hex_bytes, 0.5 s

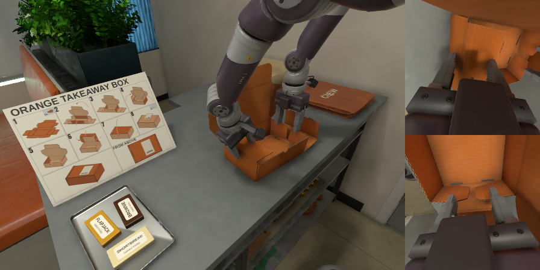R 274 414 656, 1 100 -1, -61 1 79, 61. L 100 419 545, 32 89 32, 74 -45 50, 58. Base. Camera 498, -4 56 83, 100 7 0

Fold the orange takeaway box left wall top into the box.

7FB7FE7FF8008008005487F679C8FABE0765849901800800800
